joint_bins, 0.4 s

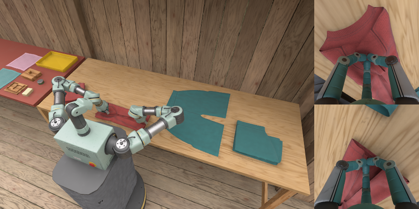R joints 96 39 -104 140 -152 103 72, 427 -154 24, 43 -1 -90, -90 1 -43, 0, tips 0 -8 143, 8 3 143, -7 2 143. L joints 99 42 -103 139 -141 100 69, 406 161 32, 32 0 -95, 95 0 32, 2, tips 0 10 144, 7 -4 143, -8 -3 143. Torso joints 242. Base. Camera -402 -613 1226, 62 26 -74, 35 -93 -3

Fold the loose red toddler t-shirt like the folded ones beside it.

128 129 129 128 132 128 127 35 128 128 128 128 128 128 128 128 128 128 127 129 128 132 130 127 35 128 128 128 128 128 128 128 128 128 128 128 128 128
